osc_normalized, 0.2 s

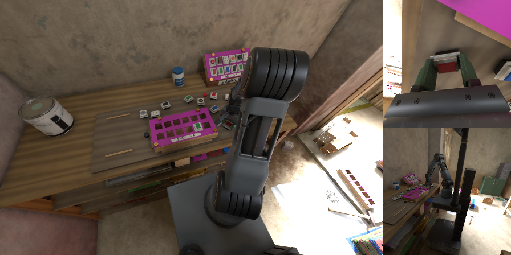R 399 -178 49, 1 0 -100, 84 54 0, 45. Base. Camera 9 145 677, 55 -17 -82, -30 -96 0

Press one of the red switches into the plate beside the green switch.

[0.000, 0.000, 0.000, 0.000, 0.000, 0.000, 0.77, 0.000, 0.000, 0.000]
